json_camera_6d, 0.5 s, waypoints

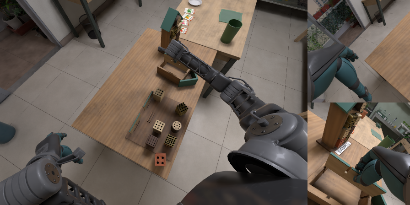R 150 -282 856, 3 37 93, 52 -80 30, 2, tips 15 37 124, 24 55 125, 6 53 125, -10 43 56. L -290 160 450, 0 42 91, 71 64 -29, 96, tips 15 12 123, 21 -106 124, 4 -106 125, -13 -107 122. Base. Camera 794, 0 -42 -91
{"right": {"position": [0.150, -0.282, 0.856], "rotation": [-0.852, -0.476, 0.218, 0.522, -0.799, 0.297], "gripper": 0.002, "thumb": [0.015, 0.037, 0.124], "index": [0.024, 0.055, 0.125], "middle": [0.006, 0.053, 0.125], "ring": [-0.010, 0.043, 0.056]}, "left": {"position": [-0.290, 0.160, 0.450], "rotation": [0.703, -0.646, 0.297, 0.711, 0.639, -0.294], "gripper": 0.096, "thumb": [0.015, 0.012, 0.123], "index": [0.021, -0.106, 0.124], "middle": [0.004, -0.106, 0.125], "ring": [-0.013, -0.107, 0.122]}, "base": [0.000, 0.000, 0.000]}

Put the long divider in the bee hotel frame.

{"right": {"position": [0.149, -0.280, 0.865], "rotation": [-0.848, -0.483, 0.220, 0.529, -0.795, 0.295], "gripper": 0.000, "thumb": [0.015, 0.049, 0.121], "index": [0.023, 0.050, 0.123], "middle": [0.006, 0.046, 0.122], "ring": [-0.010, 0.043, 0.056]}, "left": {"position": [-0.290, 0.160, 0.450], "rotation": [0.703, -0.646, 0.298, 0.711, 0.639, -0.294], "gripper": 0.096, "thumb": [0.015, 0.012, 0.123], "index": [0.021, -0.106, 0.124], "middle": [0.004, -0.106, 0.125], "ring": [-0.013, -0.107, 0.122]}, "base": [0.000, 0.000, 0.000]}
